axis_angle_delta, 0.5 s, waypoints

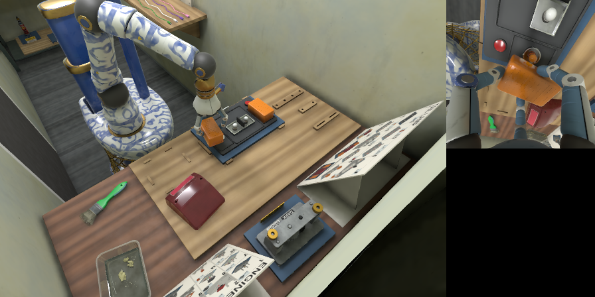R 398 202 883, 0 -1 -100, 98 -22 0, 62, tips 0 -38 146, 34 20 146, -34 20 146. Base. Camera 949 -154 1574, -49 37 -79, 63 78 -2

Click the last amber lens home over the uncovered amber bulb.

position: 0.0 3.0 -0.9; rotation: 0.06 0.00 1.00 12.1; gripper: 4.8; thumb: 0.0 1.3 -0.3; index: -1.7 -0.9 -0.5; middle: 1.6 -0.9 -0.5
base: 0.0 0.0 0.0
